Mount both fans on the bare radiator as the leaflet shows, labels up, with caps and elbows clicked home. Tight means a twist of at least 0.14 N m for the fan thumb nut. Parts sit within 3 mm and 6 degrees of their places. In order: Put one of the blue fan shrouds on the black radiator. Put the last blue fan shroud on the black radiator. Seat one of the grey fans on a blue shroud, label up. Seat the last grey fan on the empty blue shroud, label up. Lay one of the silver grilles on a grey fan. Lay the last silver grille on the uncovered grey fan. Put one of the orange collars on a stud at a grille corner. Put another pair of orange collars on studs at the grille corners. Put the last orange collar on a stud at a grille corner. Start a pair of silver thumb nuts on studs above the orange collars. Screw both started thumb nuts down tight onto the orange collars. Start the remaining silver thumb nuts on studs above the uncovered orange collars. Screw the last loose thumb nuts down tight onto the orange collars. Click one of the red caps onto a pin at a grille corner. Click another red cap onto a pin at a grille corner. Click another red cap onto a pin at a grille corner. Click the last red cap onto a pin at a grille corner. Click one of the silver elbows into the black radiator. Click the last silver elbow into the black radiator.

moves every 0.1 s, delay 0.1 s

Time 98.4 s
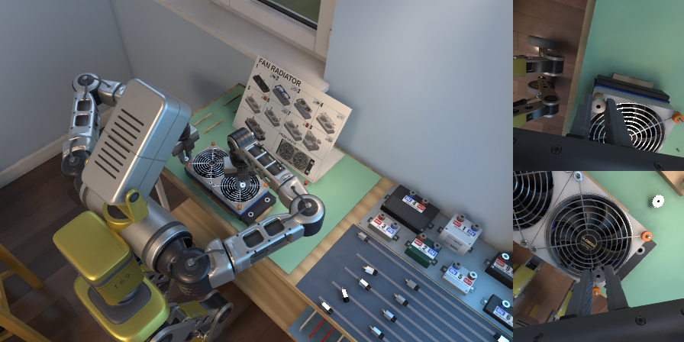C552 R491760438501600501599499512017e534708378 L441766471500600501567500574017e372704491

R496504479499495500500
R498505491499498500500
hold
hold
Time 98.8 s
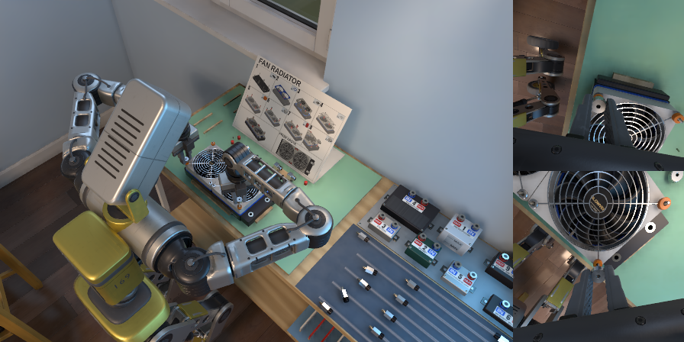C552 R489761425500600500597500524017e537708371 L441766471500600500567500574017e372704491

hold
R500504500
R500507500
R500509500
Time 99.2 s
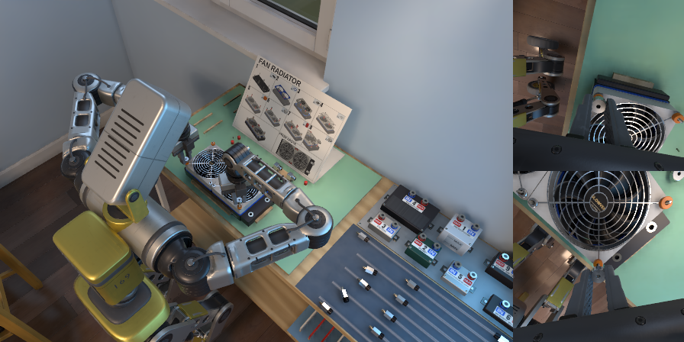C552 R489761425500600500597500524017e537709371 L441766471500600500567500574017e372704491

R500509500
R500509500
R500507500
hold
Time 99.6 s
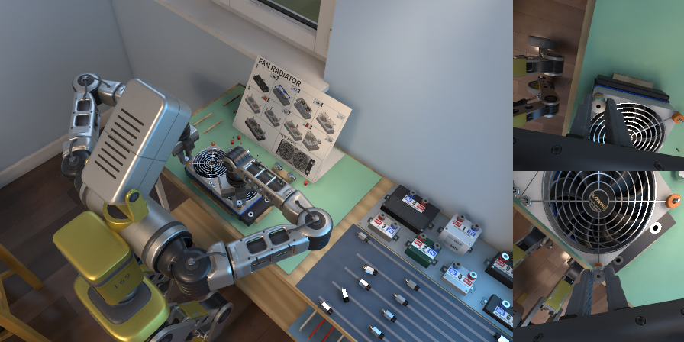C552 R489766425500600500597500524017e537711371 L441766471500600500567500574017e372704491

hold
R500501500500523500500 L500501500500524500500
R500501501500547500500 L500501500500548500500
R500501501500557500500e500498500 L500501499500559500500e500500500
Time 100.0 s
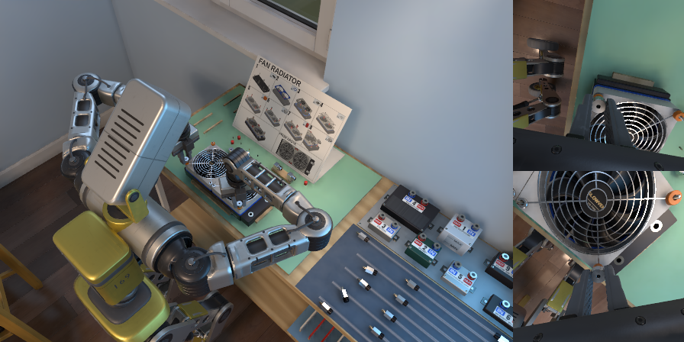C552 R489766425500600500599500513017e537711371 L441766471500600501576500565017e372704491

R500501501500558500500 L500501499500560500500
R500501501500559500500 L500501499500560500500
R501501501500559500500 L500501499500560500500
R501501501500559500500 L500501499500560500500e499499500
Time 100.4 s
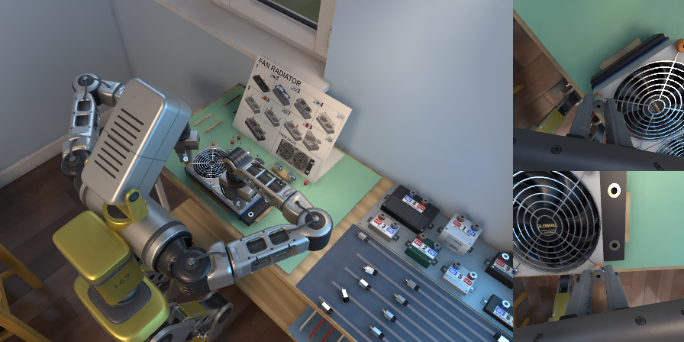C552 R489766425500600500583500444017e537711371 L441766471500600500600500496017e372705491

R501501501500559499500e501497499 L500501499500561500500
R501501500500558499500 L500501499500561500500
R501501500500558500500 L499501499500560500500
R501501500500559500500 L499501499500560500500
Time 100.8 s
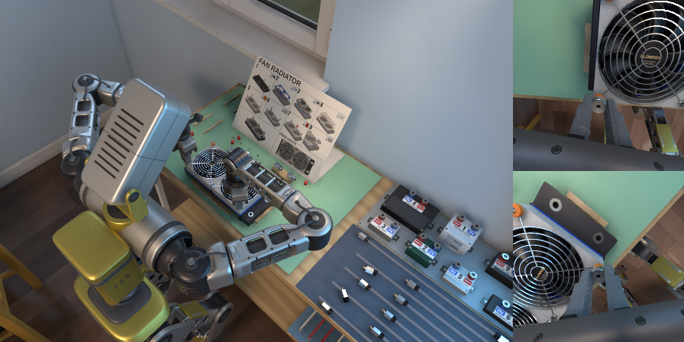C552 R489766425500600500513500401017e537710371 L441766471501600500561500421017e372705491

R501501500500559500500e499499501 L499501500500561500500
R501501500499559500500 L499501500500561500500
R501501500499559500500 L499501500500560500500e500500500
R501501500499558500500 L499501500500560500500
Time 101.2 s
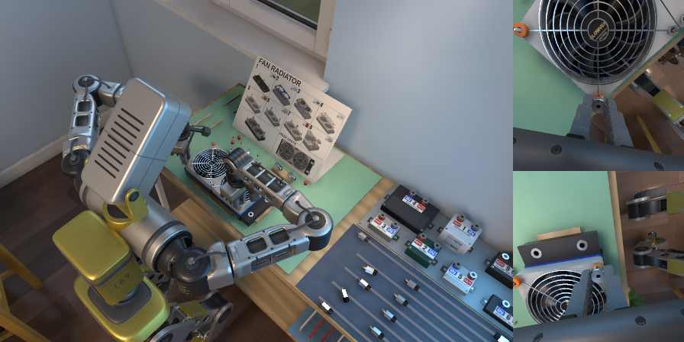C552 R489766425500600500427500432017e537710371 L441766471500600499468500405017e372706491

R501501500499558500500e500498500 L499501500501560500500
R500501499499558500500 L499501500501560500500
R500501499500558500500 L499501500500560500500e499500500
R500501500500558500500 L500501500500560500500
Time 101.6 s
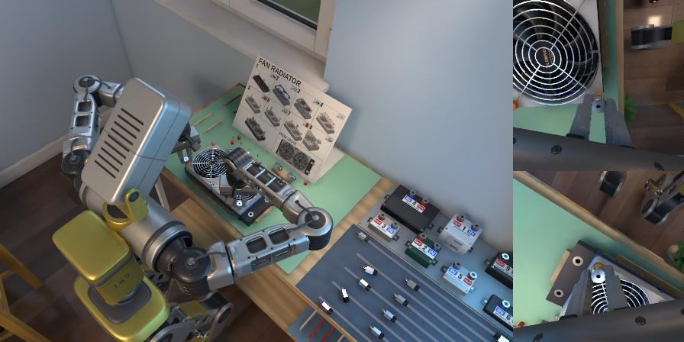C552 R489766425500600500400500510017e537710371 L441767471500600500407500463017e372707491

R500501500499558500500e499498502 L500501500500561500500
R500501500500558500500 L500501500500561500500
R500501500500558500500 L500501500500560500500
R500501500500558500500e499499501 L500501500500559500500
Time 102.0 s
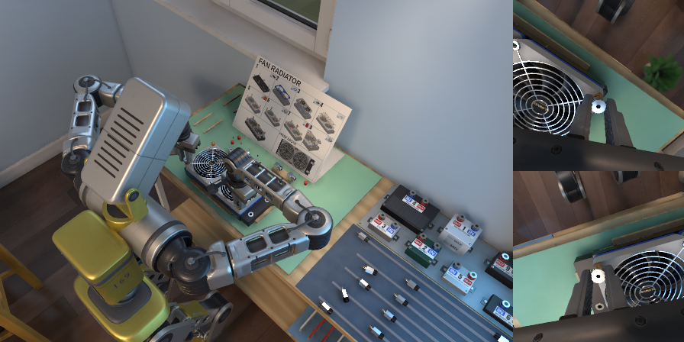C552 R489766425500600500441500581017e537709371 L441767471500600500412500548017e372707491

R500501500500558500500 L500501500500560500500e499500500
R500501500500558500500 L500501500500560500500
R500501500500550500510 L500501500500552500510
R500501500500510500500 L500501500500511500500
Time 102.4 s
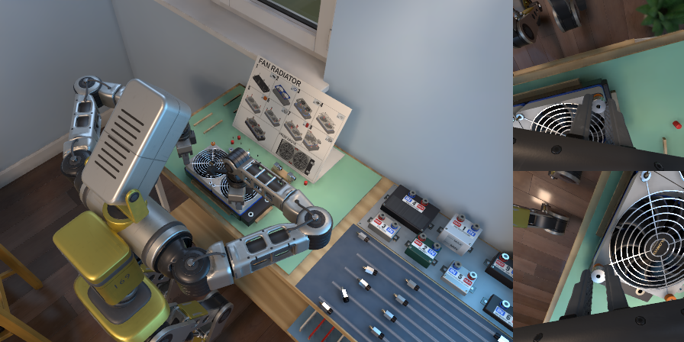C552 R489766425500600500521500598017e537709371 L441767471500600500479500598017e372707491

R500501500500466500500 L500501500500467500500e499497500
R499500500500444500500 L500500500501444500500
R500500500500440500500e500499500 L500499500501439500500
R500500500500439500500 L500500500500439500500
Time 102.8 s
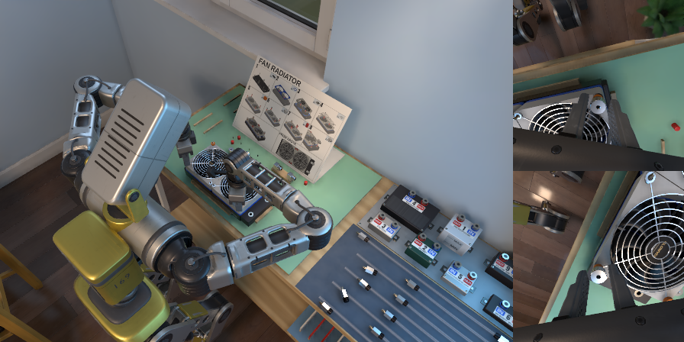C552 R489767425500600500496500600027e537710371 L441767471500600500456500590027e372707491

R500500500500439500500 L500500500500439500500
R500500500500439500500 L500500500500439500500e499498500
R500500501500439500500 L501500500500439499500
R500500500500439500500e499497501 L501500500500439499500
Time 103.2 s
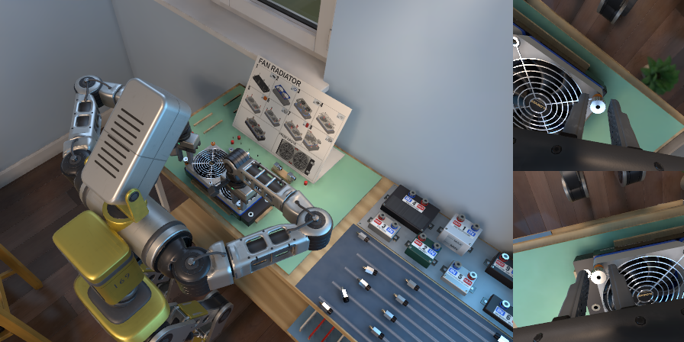C552 R489767425500600500427500569027e537710371 L441767471499600500406499534027e372706491

R500500500500439500500 L500500500500439500500
R500500500500439500500 L500500500500439500500e499497500
R500500500500439500500 L500500500500439500500
R500500500500439500500 L500500500500439500500
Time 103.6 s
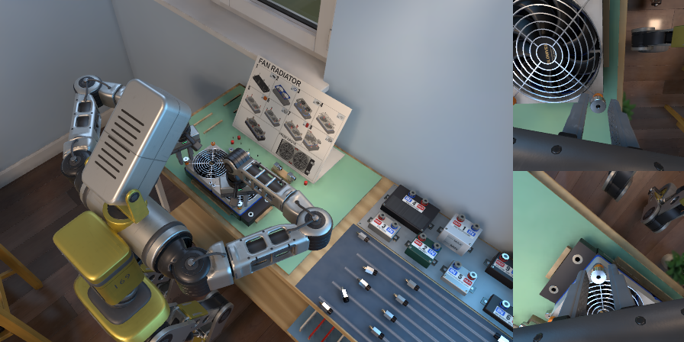C552 R489767425500600500403500476027e537710371 L441767471500600500421500439027e372706491

R500500500500439500500 L500500500500439500500
R500500500500439500500e500499501 L500500500500439500500e498498500
R500500500500439500500 L500500500500439500500
R500500500500439500500 L500500500500439500500
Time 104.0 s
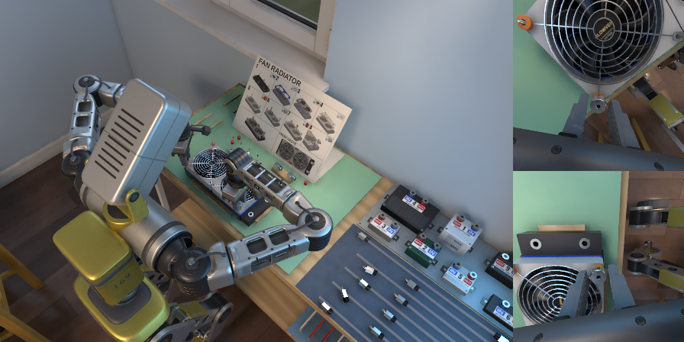C552 R489767425500600500458500409027e537711371 L441767471500600500498500400027e372706491

R500500500500439500500 L500500500500439500500e499499500
R500500500500439500500 L500500500500439500500
R500500500500439500500e500497500 L500500500500439500500
R500500500500439500500 L500500500500439500500e500498500
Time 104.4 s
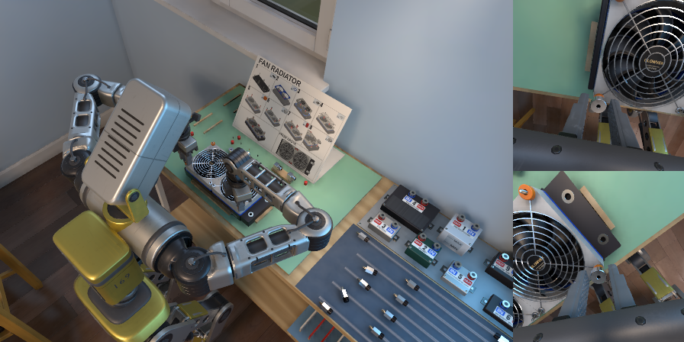C552 R489767425500600500544500410027e537711371 L441767471500600500576500435027e372705491

R500500500500439500500 L500500500500439500500
R500500500500439500500 L500500500500439500500
R500501500500439500500 L500501500500439500500e500498500
R500500500500439500500 L500500500500439500500
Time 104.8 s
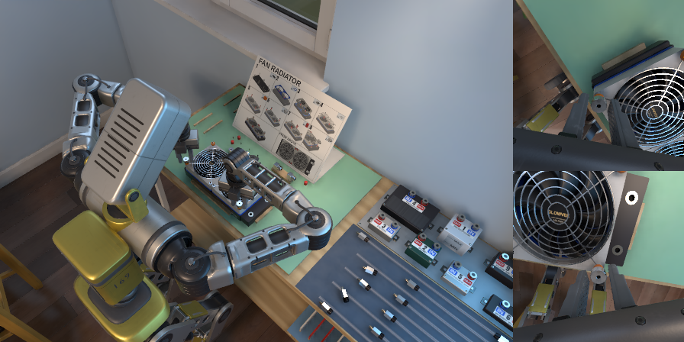C552 R489767425500600499597500477027e537711371 L441767471501600500598499518027e372705491

R500500500500443501500 L500500500500443500500
R500500500500463501500 L500500500500464500500
L500500500500486500500
R500500500
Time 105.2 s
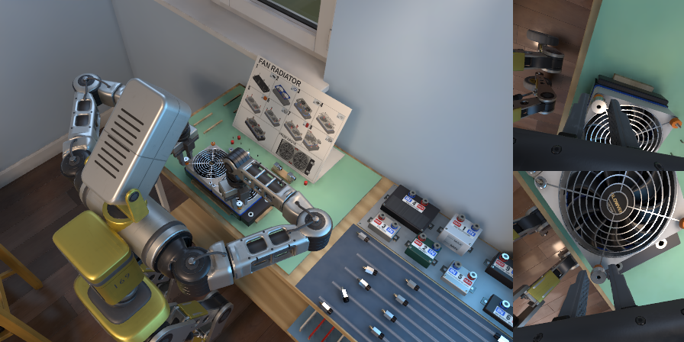C552 R489767425500600500587500550027e537712371 L441767471500600501560499580027e372705491

hold
R500500500500504500485 L500500500500504500485
R500500500500525500500 L500500500500525500500e502497499
R500500500500547500500e499497501 L500500500500547500500
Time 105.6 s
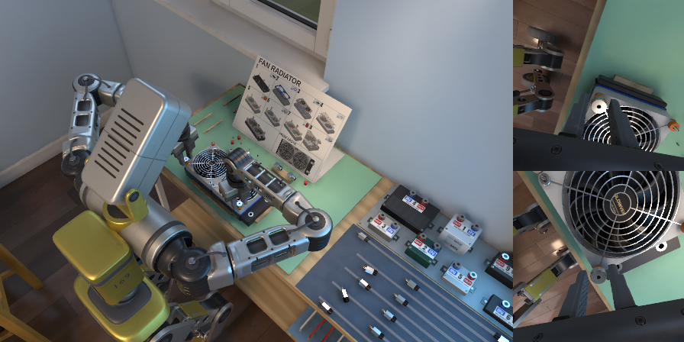C552 R489767425500600500587500550022e537712371 L441767471500600501559499581019e372705491

R500500500500558500500 L500500500500559500500
R500500500500561499500 L500500500500561500500
R500500500500561499500 L500500500500561500500
R500500500500561500500e500498500 L500500500500561500500e499501500
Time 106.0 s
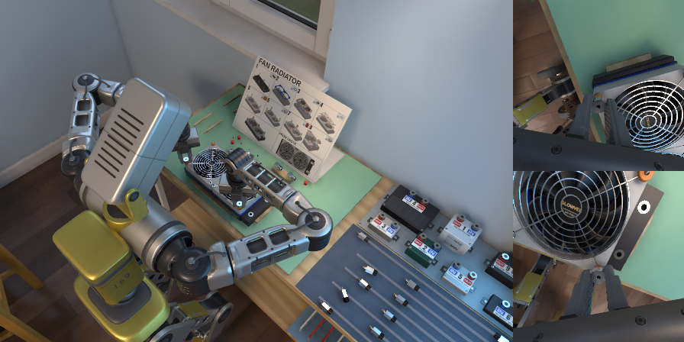C552 R489767425500600500599500487018e537711371 L441767471501600500596499527018e372704491

R500500500500561500500 L500500500500561500500
R500500500500561500500 L500500500500561500500
R500500500500561500500 L500500500500561500500
R500500500500561500500e500498500 L500500500500561500500e500499500
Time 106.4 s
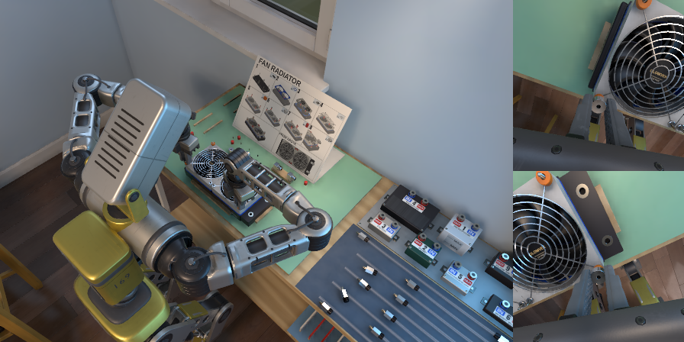C552 R489767425500600500542500409018e537711371 L441767471501600500575499434018e372705491

R500500500500561500500 L500500500500561500500
R500500500500561500500 L500500500500561500500
R500500500500561500500 L500500500500561500500
R500500500500561500500e500497501 L500500500500561500500e500500500
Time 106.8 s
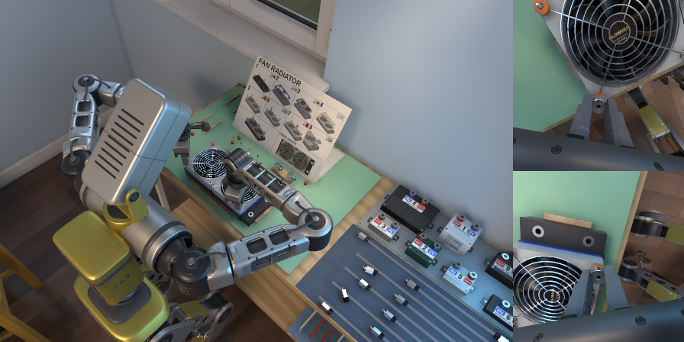C552 R489767425500600500456500410018e537711371 L441767471500600499496499400018e372706491

R500500500500561500500 L500500500500561500500
R500500500500561500500 L500500500500561500500
R500500500500561500500 L500500500500561500500
R500500500500561500500e500498501 L500500500500561500500e500499500
